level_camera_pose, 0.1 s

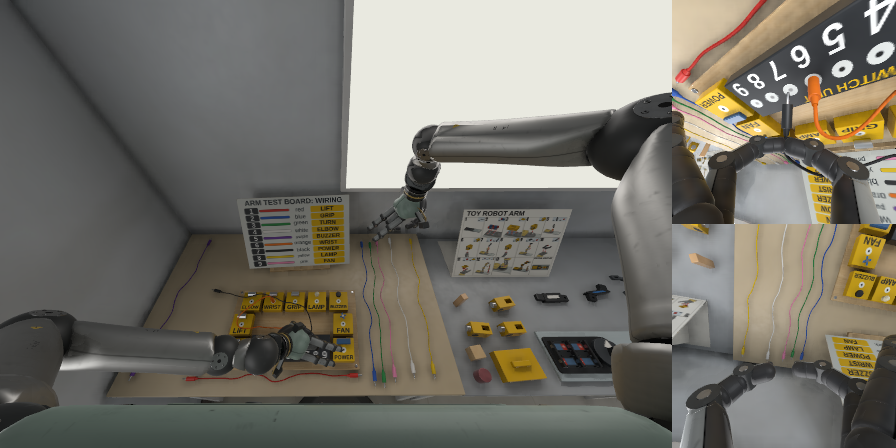R 214 557 463, 0 100 0, -97 0 -25, 16, tips 0 -18 129, 23 103 129, 0 16 130, -23 103 129. L -78 755 203, 38 83 41, -80 7 60, 0, tips 0 8 130, 23 -103 128, 0 -5 132, -23 -103 128. Base. Head 0 49. Camera 844, 0 75 66, 100 0 0
R554639366500600500403500475016t500500500i500500500m500500500r500500500 L480689301538583541420507560000t500500500i500500500m500500500r500500500 B500500500 E500500

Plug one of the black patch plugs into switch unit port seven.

L480690301536584540421505561000t500484487m500526478 E501500
